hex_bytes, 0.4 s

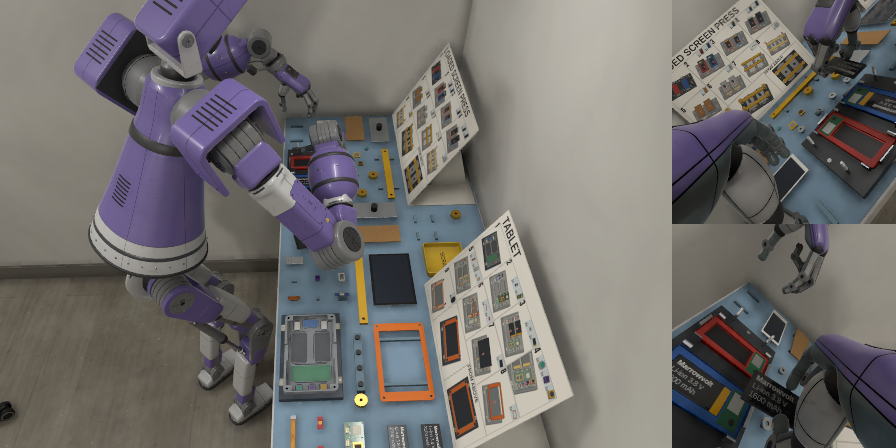R -1 1025 1176, 19 98 6, 1 -7 100, 19, tips 17 24 107, 17 70 108, 6 45 63, -10 43 56. L -116 991 1380, -1 100 1, -97 -1 26, 64, tips 15 -7 125, 24 -86 125, 7 -86 125, -10 -40 66. Base. Camera 1112, 0 74 68, 100 0 0

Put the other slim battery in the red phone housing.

B21B728957D081881DF6C7FF80F7F68067EA7F380080080080080080080080080080080080054D800800800800800800800800800800800800800800800
